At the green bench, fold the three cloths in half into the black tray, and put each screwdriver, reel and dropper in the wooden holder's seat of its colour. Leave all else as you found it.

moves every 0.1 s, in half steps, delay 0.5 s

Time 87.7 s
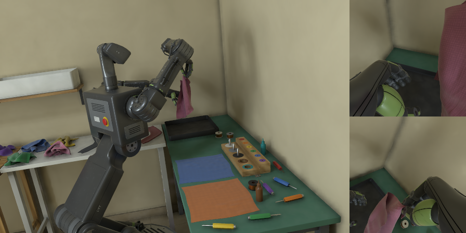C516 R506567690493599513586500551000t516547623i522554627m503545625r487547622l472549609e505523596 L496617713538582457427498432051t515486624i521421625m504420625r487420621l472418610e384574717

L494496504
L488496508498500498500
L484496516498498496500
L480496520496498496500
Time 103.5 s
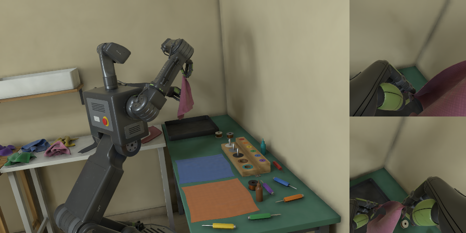C516 R507567690493599513586500551000t516547623i522554627m503545625r487547622l472549609e505523596 L505602707581558490488500401000t513458624i521450626m503451625r487453622l472452609e394579716

hold
R500500498 L498496500500502502500
L498496504502504504500
R502502498498500498500 L500496512504506506500
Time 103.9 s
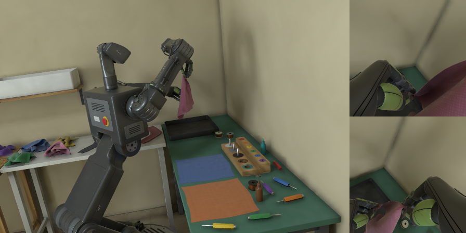C516 R507567690493599513586500551000t516547623i522554627m503545625r487547622l472549609e505523596 L505602707581558490488500401000t513458624i521450626m503451625r487453622l472452609e394579716

R502506496 L500494518504508510500
R502508498500500498500 L500492522506510512500
R504508498502500496500 L500492522508512512500
R504508498 L498492524508514514500
R504508496500500498500 L498492524508514514500
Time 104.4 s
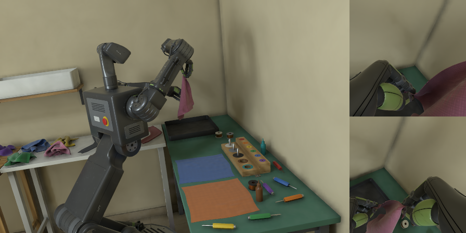C516 R507567690493599512586500551000t516547623i522554627m503545625r487547622l472549609e505523596 L505602708580560489486500401000t513458624i521450626m503451625r487453622l472452609e393578716

R504510498500500498500 L500492524508514514500
R504510498500502496500 L500492524506514514500
R504510498 L500492524506514512500
R502508498500500498500 L500492524508512512500
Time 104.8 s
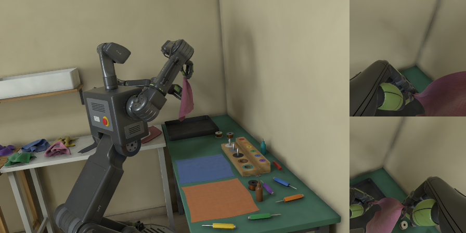C516 R507569691496599512586497551000t516547623i522554627m503545625r487547622l472549609e505523596 L505601713573567485477503403000t513457624i521450626m503451625r487453622l472452609e391575716

R502508498500500498500 L500492522508512514500
R504508496500500496500e496498502 L500492522508514514500
R504510498502500496500 L500492522508514514500
R504510498 L502490520508514512500
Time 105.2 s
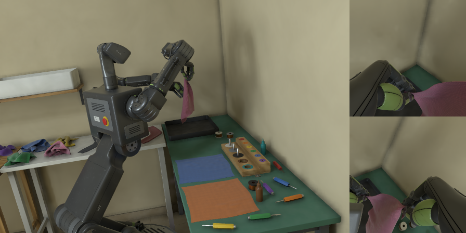C516 R508572691498599512587496550000t516547623i522554627m503545625r487547622l472549609e505524597 L504601719563575481466505406000t513457624i521450626m503451625r487453622l472452609e390571716

R504512498500502498500 L504490518510514512500
R504514498500502496500 L504488516512514510500
R502516500 L504486514512514510500
R502516500500500498500 L504486514512514510500
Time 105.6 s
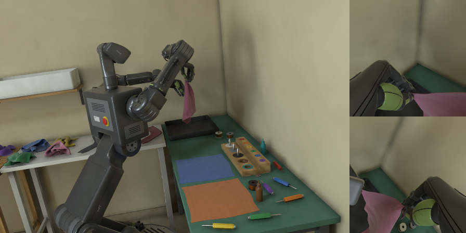C516 R509574691500599512586494550000t516547623i522554627m503545625r487547622l472549609e505524597 L504600725554582479456506410000t513457624i521450626m503451625r487453622l472452609e391568716

R502516500500502498500 L506486514512514510500
R504516500502502496500 L506484514512514508500m502511494
R504514500 L506484512512514508500
R502514500502500498500 L506486512512514508500
